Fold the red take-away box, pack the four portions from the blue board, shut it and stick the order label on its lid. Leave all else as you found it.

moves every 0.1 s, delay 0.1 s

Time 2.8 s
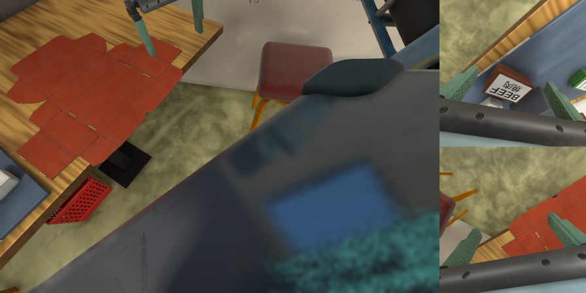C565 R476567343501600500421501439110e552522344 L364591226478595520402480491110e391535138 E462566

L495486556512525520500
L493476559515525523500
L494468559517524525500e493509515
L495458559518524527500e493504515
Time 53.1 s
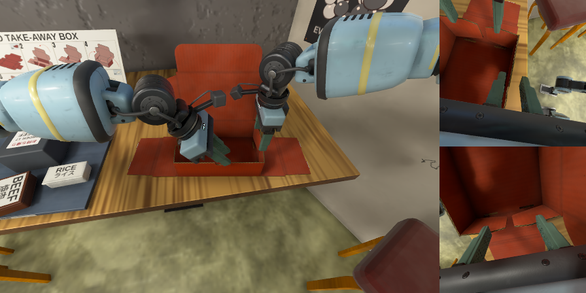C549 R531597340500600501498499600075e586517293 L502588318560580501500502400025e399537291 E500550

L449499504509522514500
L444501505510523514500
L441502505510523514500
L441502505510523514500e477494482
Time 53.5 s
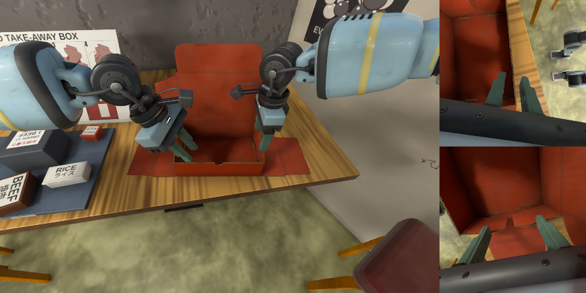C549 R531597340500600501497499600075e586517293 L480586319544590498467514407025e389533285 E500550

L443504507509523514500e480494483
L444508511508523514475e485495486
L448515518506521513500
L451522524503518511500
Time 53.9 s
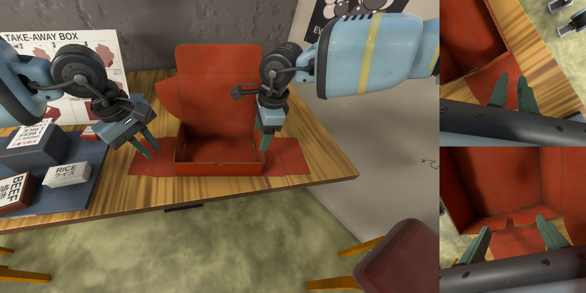C549 R531598340500600501497499600075e586517293 L455589321524597500435516425011e380531277 E500550

L454526528501517511500
L455527529502518511500
L456526529502519511500
L458525527502517511500e504504504
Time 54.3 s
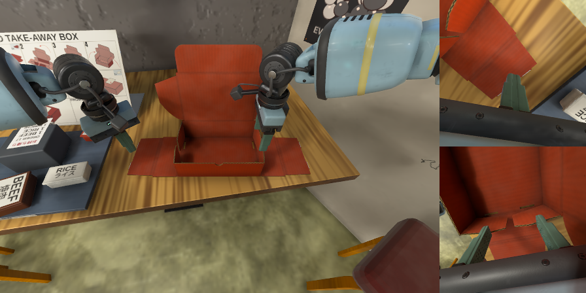C549 R531598340500600501497499600075e586517293 L435599332508600499416506446000e379535276 E500550

L475516518501511507500
L492506508
hold
hold
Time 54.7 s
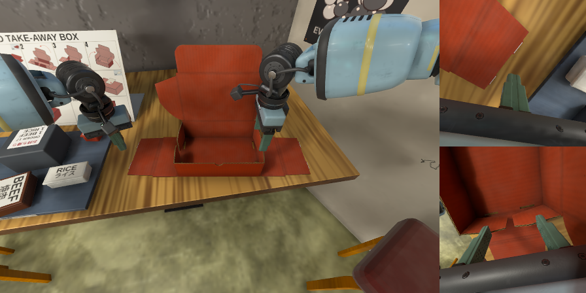C549 R531598340500600501497499600075e586517293 L425604338500600499410500457000e380536278 E500550

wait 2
L502502503
hold
L501502503500500500500
hold
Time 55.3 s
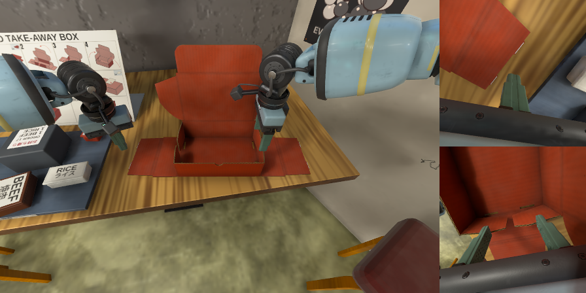C549 R531598340500600501497499600075e586517293 L426604338500600500410500457000e381536278 E500550

hold
L501517505
L501531507
L500529506
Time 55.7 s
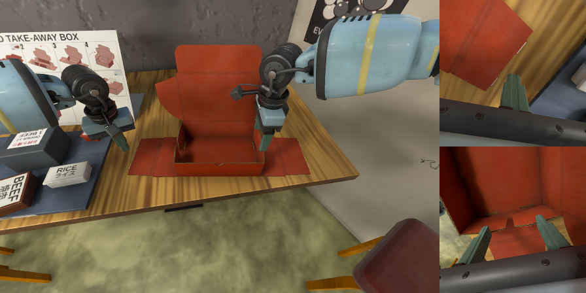C549 R531598340500600501497499600075e586517293 L426609339500600500410500457000e381537279 E500550

L501517504
L504508502
L507503501
L510504501500500500500
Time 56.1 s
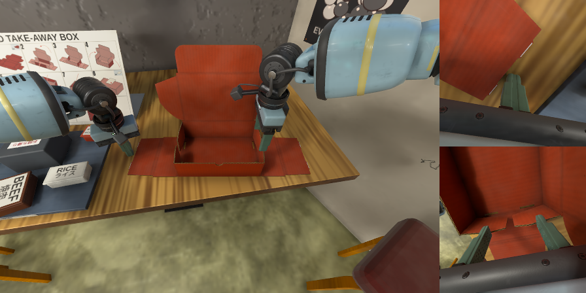C549 R531598340500600501497499600075e586517293 L427615340500600500410500457000e383541280 E500550

L510504502
hold
hold
hold
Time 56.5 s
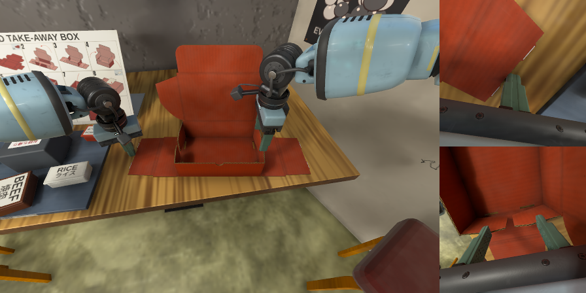C549 R531598340500600501497499600075e586517293 L428614340499600500410499457000e384541281 E500550

L507499502500500495500
L507494502500500491500
L506491502500500487500
L507492502500500485500
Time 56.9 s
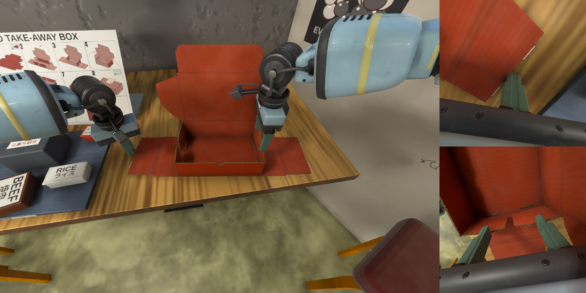C549 R531598340500600501497499600075e586517293 L429613340506600500410505457000e383541280 E500550

L507493502500500485500
L508494502500500485500
R500516499497500500500 L509494502500501485500
L509494502500501485500
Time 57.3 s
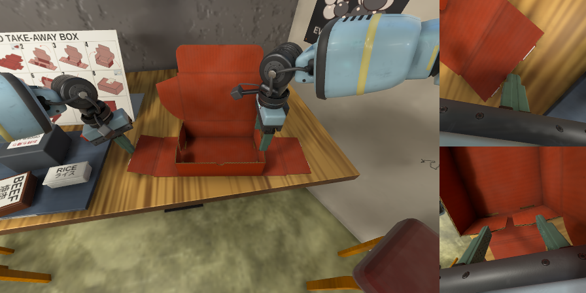C549 R531598341500600500498500600075e586517293 L430610340526597500413524457000e378543275 E500550

L510495502500500485500
L512496502500500484500e495505495
L519493502501503479500
L524489503504505475500
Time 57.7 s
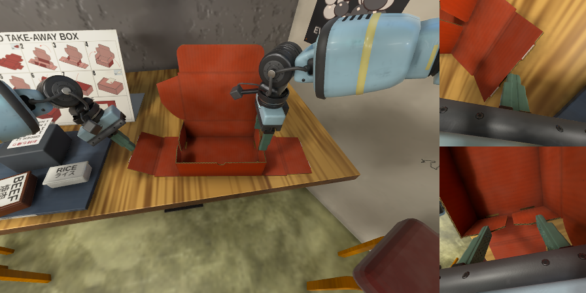C549 R531597341500600500498500600075e586517293 L432606340547589500420542458000e375545272 E500550

L522483505508508477500
L519479507512510483520
L518480509514511490500
L518484508516510496540
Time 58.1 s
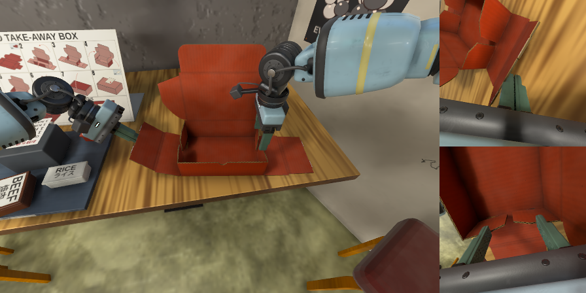C549 R531597340500600500498500600075e586517293 L441598342570571504431569475008e373550269 E500550

L521487509516509499500
L523490510515508500531
L524495509515508501500
L524499508515507501520
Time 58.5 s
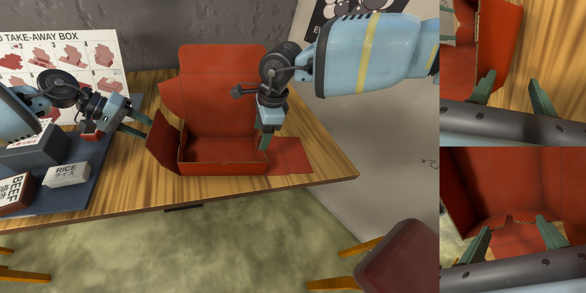C549 R531597341500600500498500600075e586517293 L450593345572569510431572502060e375550271 E500550

L524502506511505501500e505499505
L525503505508502501500
L527503505508500501500
L529505504508499503496
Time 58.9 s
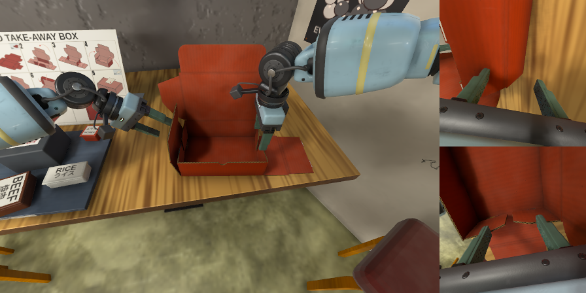C549 R531597341500600500498500600075e586517293 L460592347572567518430570518075e377551274 E500550

L527506503509497507500
L525506502509496510500
L521507501509494515500
L516507500508493518500
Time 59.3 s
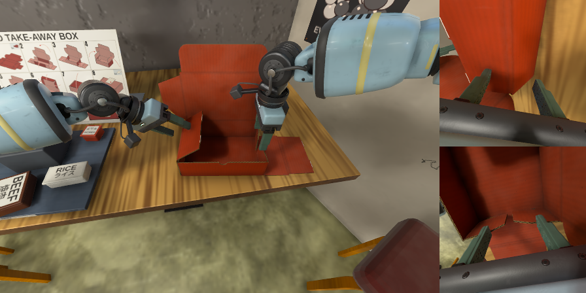C549 R531597340500600500498500600075e586517293 L471595348563572530422558523070e381548278 E500550

L509505501506495512500e511483510
hold
L499503502500499501500
hold
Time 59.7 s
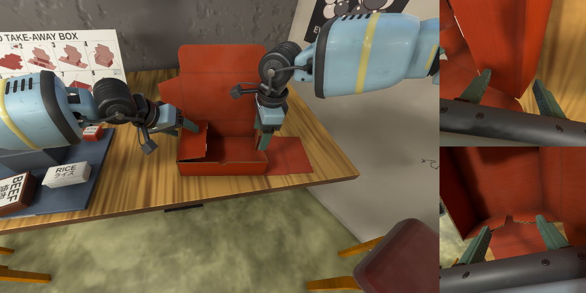C549 R530597341500600500498500600075e586517293 L474596347550577539414545522071e385542282 E500550

hold
L505506502501495511497
L510510502503490520500
L509511502505488523496
L503512500505487523490
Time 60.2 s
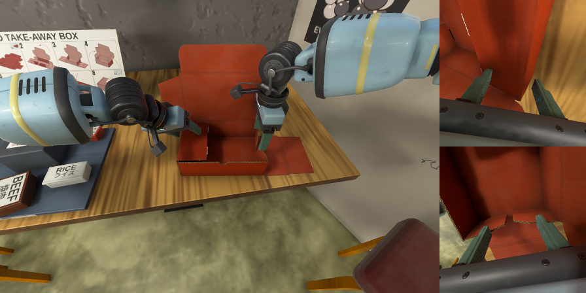C549 R530597340500600500498500600075e586517293 L477597347536583543407533516068e391539286 E500550

L499512500505488521500
L498514500504490517491
L496516500502494510500
L496518500500499503490
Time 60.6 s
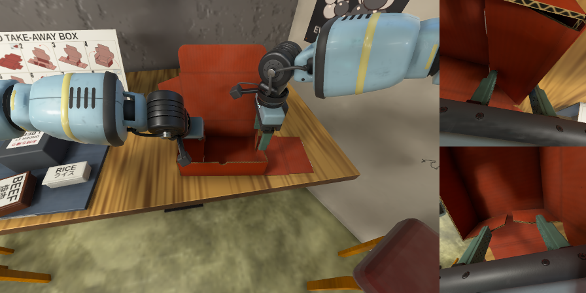C549 R530597341500600500498500600075e586517293 L477602347502585553400503500049e405536293 E500550

L494517501499500500489
L496517501499500500490
L495513501
L496510501499501500489
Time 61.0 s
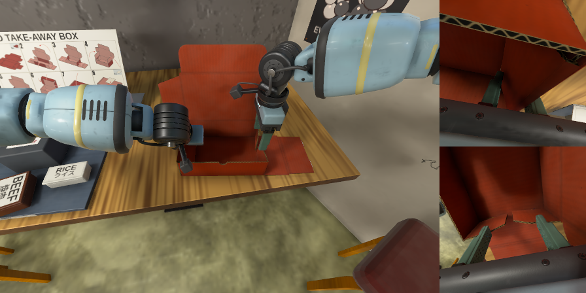C549 R530597341500600500498500600075e586517293 L474607346499584553400500498030e405539293 E500550

L494504502
L494503502499500501490
L494503502499500502490
L496502502499500502491
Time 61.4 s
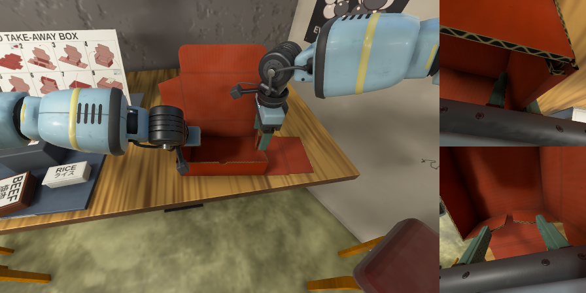C549 R530597341500600500498500600075e586517293 L473608346501585553400502499018e403539292 E500550

L496502502499500502493
L498501501500500502495
L498501501500500501495
L498501502
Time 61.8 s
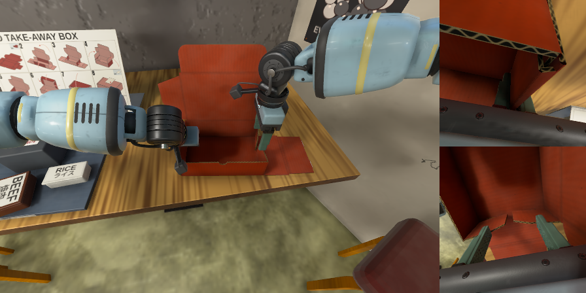C549 R530597340500600500498500600075e586517293 L472608346500585553400500499009e402539292 E500550

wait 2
L498506501500500501508
L499511501
L500516501e502504501
L500520500499501501508
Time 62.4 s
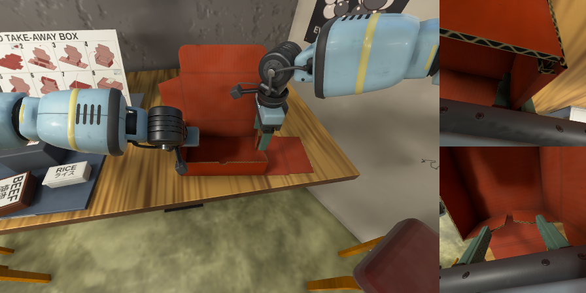C549 R530597341500600500498500600075e586517293 L472609346500584554400500499010e403539293 E500550

L500524500
L501524500
L501523500
L501522501
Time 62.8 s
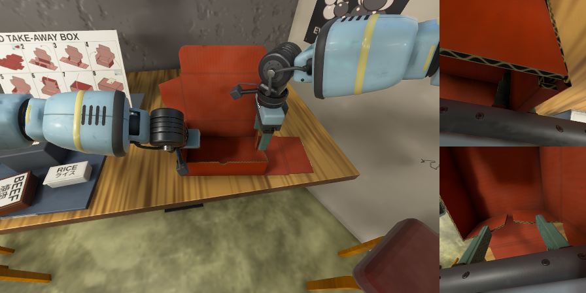C549 R531598341500600500498500600074e586518294 L472611346499586552400500499010e404540293 E500550

L501522501502501500500
hold
hold
hold
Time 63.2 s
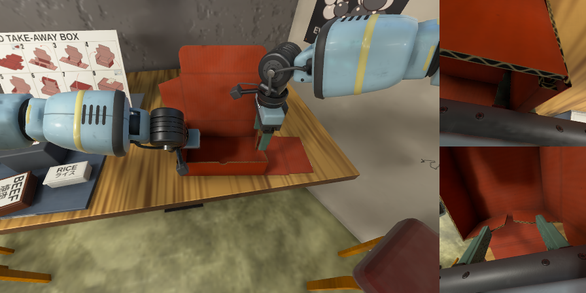C549 R530598341500600500498500600074e586518294 L472611346499586551400500499010e404540293 E500550

R509496498 L501514502502501500490
R518480498 L501508502
R533481501 L501506501
R544496500500499500460e531496486
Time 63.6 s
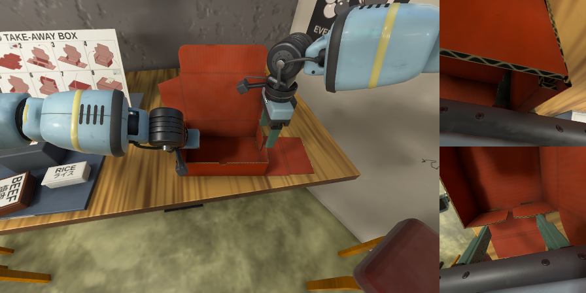C549 R536592339500600498497502600076e589515291 L472611345500586551400500499009e403539292 E500550

R548508500500497500460e531501486
R543510501500493500460
R533511501500484500460
R523510502501476500461
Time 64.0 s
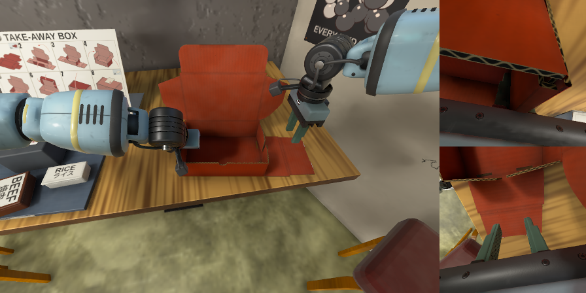C549 R555595339500600498489502599031e602515285 L472611345500586551400500500009e403539292 E500550

R519509502501472499500
R520510502501471499500
R520511502501472500500
R520511502501472500500e511507494
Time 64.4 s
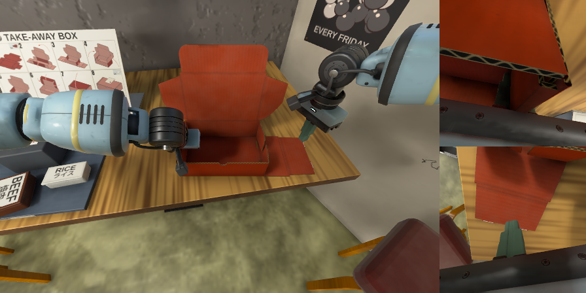C549 R564599340500600499450501586000e608520283 L472611345500586551400500500009e403539292 E500550

R520510502501472500500e510505494 L500506501
R520510503501472500500
R521511502501472500500
R519510502501473499500
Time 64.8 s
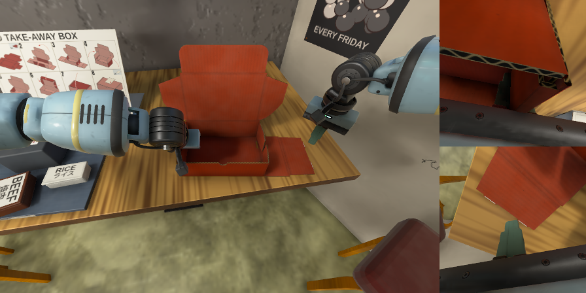C549 R572603340500600500419500558000e613523280 L472611345500586551400500500009e403539292 E500550

R512506501500483500500
hold
hold
hold
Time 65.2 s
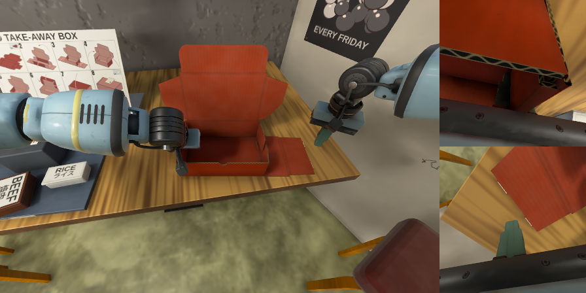C549 R577605340499600500409500541000e616526278 L472611345500586551400500500009e403539292 E500550

R500516497500501499500
R500530494
R499528494500501500500
R498516498
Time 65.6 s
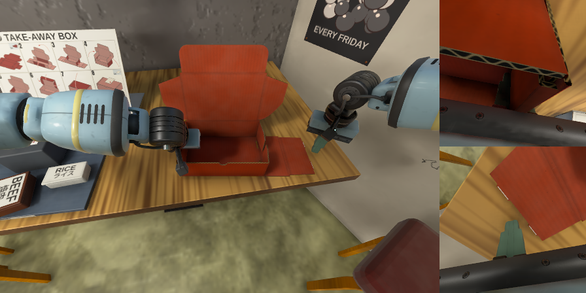C549 R577613339501600500409501541000e616529279 L472611345500586551400500500009e403539292 E500550

R496507500
R494503501
R491503501e494498505
R489503500
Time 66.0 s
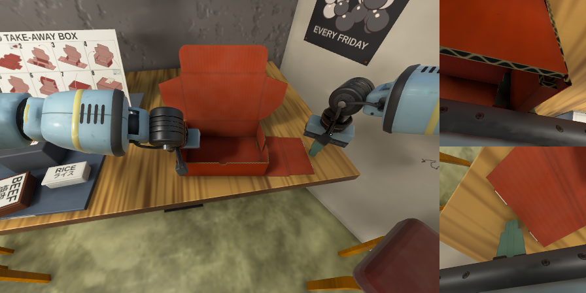C549 R575615339501600500409501542000e616530280 L472611345500586551400500500009e403540292 E500550

hold
hold
hold
R495498501500500505500
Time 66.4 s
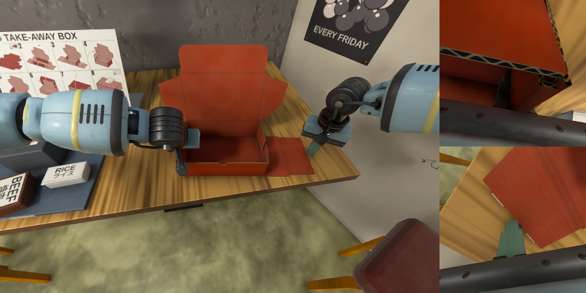C549 R574615339501600500409501542000e614529281 L472611345500586551400500500009e403539292 E500550

R496493501500500509500
R496490502500500512500
R496491501500500514500
R495492500500500515500 L500506501503500500500
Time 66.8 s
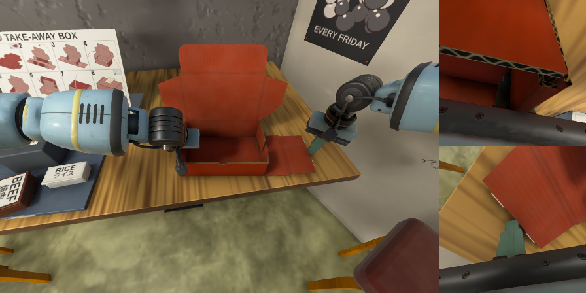C549 R574612339489599500410490542000e617530278 L472611345500586551400500499009e403539292 E500550

R495493500500500515500
R494493501500500514500
R493493501500500514500
R492493501500499514500
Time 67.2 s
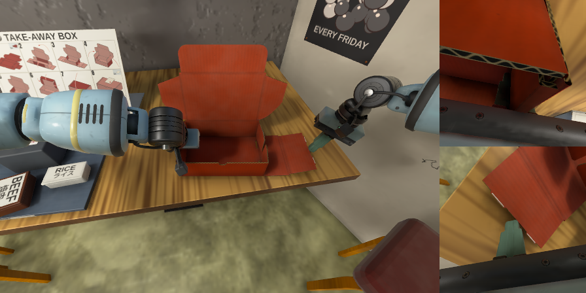C549 R572610339469595500414472542000e623534274 L472611345500586551400500499009e403539292 E500550

R491494500500499516500
R485491500502497521500
R479487501504494525500e506515493
R478482504508492522500 L502506502
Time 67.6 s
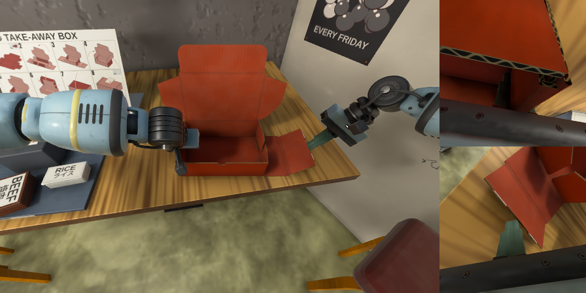C549 R568606339445584500423450539000e626539270 L471611345500586551400500499009e403539292 E500550

R482478507512490516520
R483479507515489510500
R482483507516490504540
R479487508516492501500
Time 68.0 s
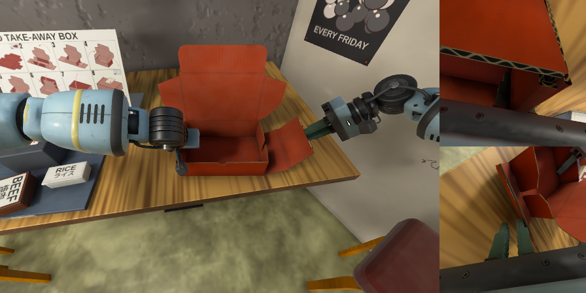C549 R560598341429570504431429517020e627543269 L472611345499586551400500499009e403540292 E500550

R477489508515492500532
R477494508515492499500
R477498507515493499520
R476501505512496499500e495498506
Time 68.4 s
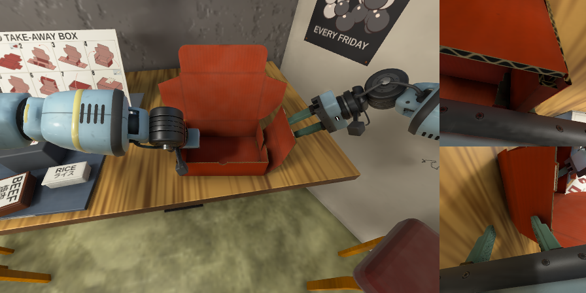C549 R550594344428568511431429491066e626543270 L472611345500586551400500499009e403539292 E500550

R475502504509499499500
R473502503508500499500
R472503503508501498496
R472504502508502494500
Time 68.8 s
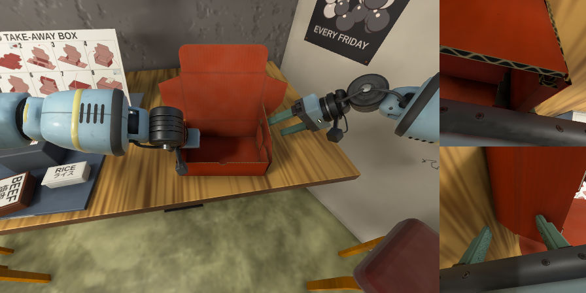C549 R539594346428567520430431479073e624543273 L472611345500586550400500500009e403539292 E500550

R474505501509504490500
R478505499509506486500e483467514
R483507497508507483500e477459515 Le503504501
R490505498505505487500e481468511
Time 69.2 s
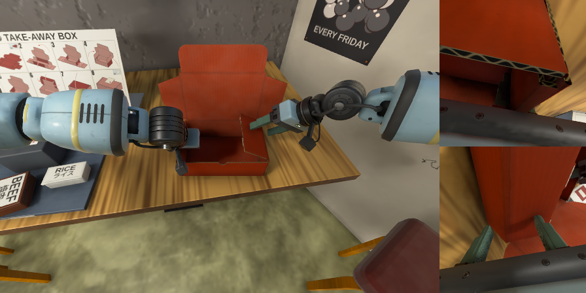C549 R530596346442575533418447476070e618535278 L472611345500586550400500499009e403539292 E500550

R497503500
hold
hold
R498506500501505490497
